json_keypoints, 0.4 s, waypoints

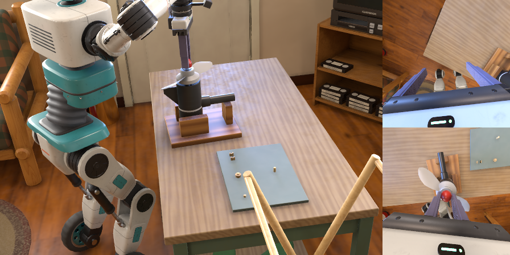R 252 -368 270, 0 0 -100, -77 -63 0, 33. L 441 -11 280, 0 0 -100, 0 -100 0, 128. Base. Camera -701 -1515 924, 54 66 -52, 74 -67 -8
{"right": {"points": [252.5, -367.7, 389.9, 272.6, -351.1, 269.8, 231.9, -384.4, 269.9]}, "left": {"points": [440.5, -10.5, 399.5, 440.7, -84.5, 279.6, 440.3, 63.5, 279.5]}, "base": [0.0, 0.0, 0.000]}

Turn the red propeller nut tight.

{"right": {"points": [252.5, -367.9, 388.8, 275.3, -372.1, 268.7, 229.5, -363.1, 268.8]}, "left": {"points": [440.5, -10.6, 399.7, 440.8, -84.7, 279.8, 440.4, 63.3, 279.6]}, "base": [-0.1, 0.0, 0.000]}
